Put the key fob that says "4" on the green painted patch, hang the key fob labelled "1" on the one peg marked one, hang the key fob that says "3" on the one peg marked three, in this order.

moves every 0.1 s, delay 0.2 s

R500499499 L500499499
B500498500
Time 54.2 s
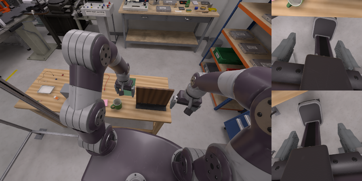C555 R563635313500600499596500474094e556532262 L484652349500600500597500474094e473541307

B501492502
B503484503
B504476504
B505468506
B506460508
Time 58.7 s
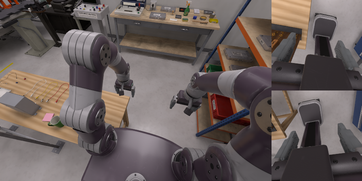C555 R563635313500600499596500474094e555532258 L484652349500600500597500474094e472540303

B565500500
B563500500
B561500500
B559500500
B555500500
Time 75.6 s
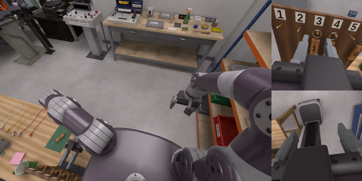C555 R563635313500600499596500473094e557532262 L401685248472508404404500528038e400616314

L495499479
L496499482500500500500
L498499487
L500499494
L501499499500500500500
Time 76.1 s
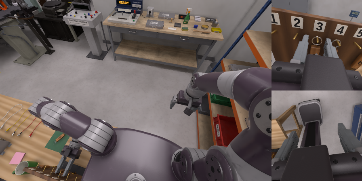C555 R563635313500600499596500474094e557532262 L398685239474509404404500526038e394616303

hold
L501500500500500500462
hold
L502499499
hold
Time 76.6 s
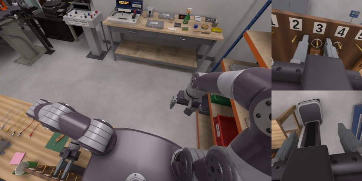C555 R563635313500600499596500474094e557532262 L398685238474509404404500526024e394616302

L501497501
L501495503
L503494506
L504495510
L505496514
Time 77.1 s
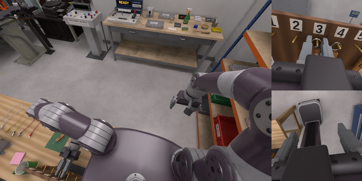C555 R563635313500600499596500474094e557532262 L398684239474509404404500527023e395614305

L505497515
L505497514
L504497511
L503498507
L502499503
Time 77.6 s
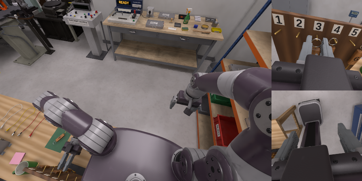C555 R563635313500600499596499474094e557532262 L400683247473509404404500527023e399612314

hold
hold
hold
hold
hold
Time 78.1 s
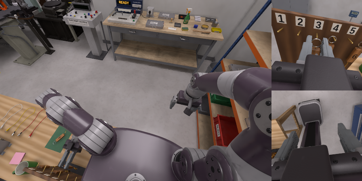C555 R563635313500600499596500474094e557532262 L401682248474509404404500526023e400612315

L506499498
L512499498
L519499497
L526499496
L532498495
